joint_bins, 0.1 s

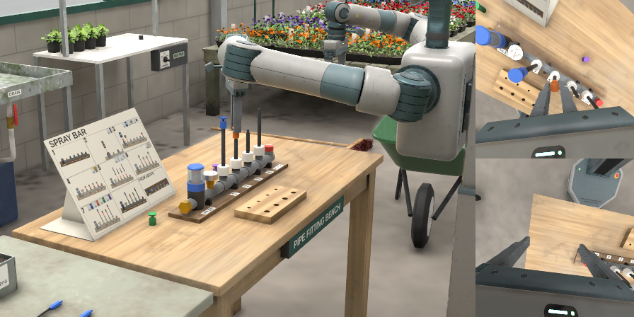R joints 106 68 -88 121 -76 102 -126, 472 -380 270, 0 0 -100, 0 100 0, 128. L joints 101 20 -98 88 100 -86 -76, 645 58 205, 1 0 -100, 61 -79 0, 23. Torso joints 686. Base. Camera -354 2110 842, 41 -86 -31, -90 -44 0

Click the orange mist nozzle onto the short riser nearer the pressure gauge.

128 128 128 128 128 128 128 255 128 128 128 128 128 128 128 0 128 128 128 128
